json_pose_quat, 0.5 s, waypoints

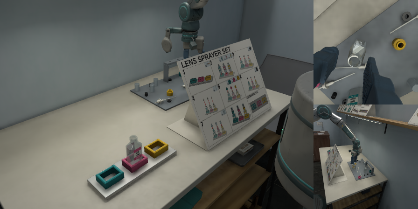R 655 -155 116, -1 0 -100, 84 54 -1, 44. Base. Camera 2 714 532, 61 -63 -48, -72 -70 -1
{"arm": {"position": [0.655, -0.155, 0.116], "rotation": [0.002, -0.477, -0.879, 0.004], "gripper": 0.044}, "base": [0.000, 0.000, 0.000]}

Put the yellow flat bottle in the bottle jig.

{"arm": {"position": [0.654, -0.156, 0.067], "rotation": [-0.001, -0.482, -0.876, 0.000]}, "base": [0.001, 0.000, 0.000]}
